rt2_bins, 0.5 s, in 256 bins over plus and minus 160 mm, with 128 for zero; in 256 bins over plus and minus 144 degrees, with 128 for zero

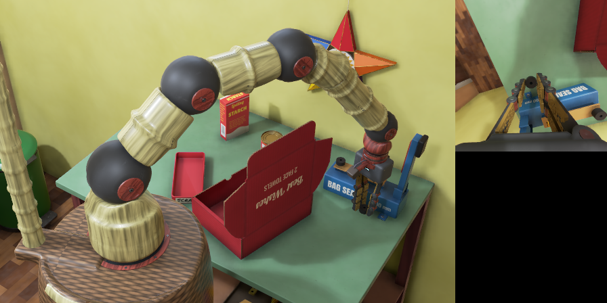R 503 -498 92, 0 2 -100, 57 82 1, 26. Base. Camera -898 -463 1425, 74 19 -64, 24 -97 -1

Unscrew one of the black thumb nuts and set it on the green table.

0 124 129 91 128 129 112 223 128 128 128
